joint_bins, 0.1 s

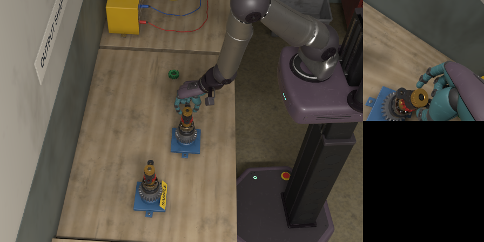R joints -18 50 -19 129 4 -32 24, 452 -17 188, 0 0 -100, 96 -29 0, 20, tips 5 21 125, 26 69 126, 7 44 69, -10 42 62, -22 41 56. Torso joints 915. Base. Camera 576 1091 1536, -6 -62 -78, -100 7 2

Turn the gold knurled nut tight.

128 128 128 128 128 128 128 20 129 130 128 127 126 128 128 128 128 128 128 128 128 128 128 128 128 128 128
